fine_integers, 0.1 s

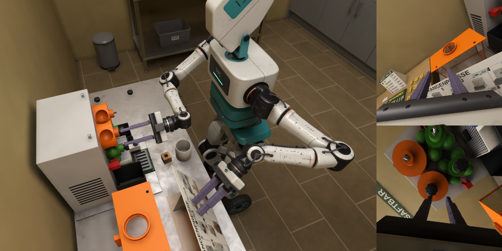R 612 125 366, 100 3 1, -1 74 -68, 44. L 435 495 349, 84 23 -50, -6 -86 -50, 52. Base. Camera 598 834 1190, -23 -62 -75, -94 34 0
61177,12458,36621,-5977,14729,-5611,4397,43490,49451,34876,-23644,4139,-12571,5226,0,0,0

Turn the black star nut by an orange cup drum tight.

61178,10378,36524,-6806,14523,-6683,4439,43499,49409,34885,-23642,4140,-12563,5226,10,10,5
